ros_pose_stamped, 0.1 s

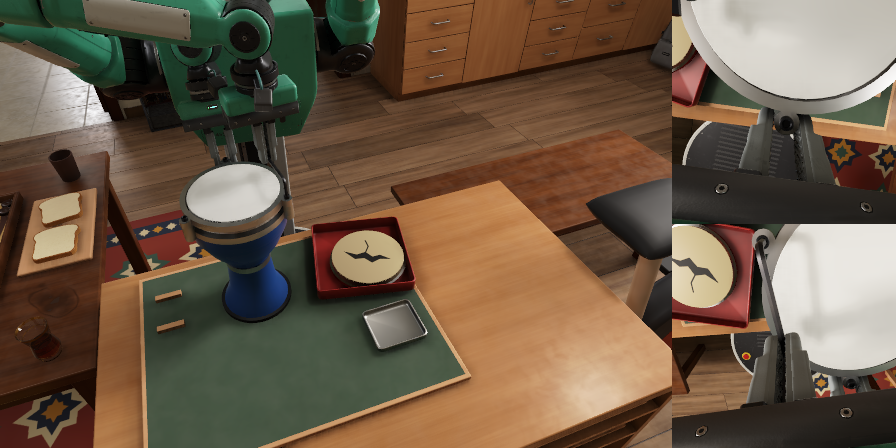R 454 26 322, 0 -1 -100, 20 -98 1, 4. L 386 -48 270, 34 3 -94, 7 -100 -1, 17. Base. Camera 1113 7 753, -72 14 -68, 23 97 -4
right_pose: {position: {x: 0.4537, y: 0.0264, z: 0.3224}, orientation: {x: 0.995, y: 0.102, z: -0.002, w: 0.005}}
right_gripper: {position: 0.0042}
left_pose: {position: {x: 0.3856, y: -0.0480, z: 0.2703}, orientation: {x: -0.984, y: -0.036, z: -0.173, w: 0.009}}
left_gripper: {position: 0.0173}
base: {forward: 0.0000, left: 0.0000, turn_left: 0.000}

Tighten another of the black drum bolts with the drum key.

right_pose: {position: {x: 0.4520, y: 0.0421, z: 0.3180}, orientation: {x: 1.000, y: 0.010, z: -0.001, w: 0.001}}
right_gripper: {position: 0.0000}
left_pose: {position: {x: 0.3859, y: -0.0497, z: 0.2697}, orientation: {x: -0.984, y: -0.038, z: -0.173, w: 0.006}}
left_gripper: {position: 0.0001}
base: {forward: 0.0001, left: 0.0000, turn_left: 0.000}
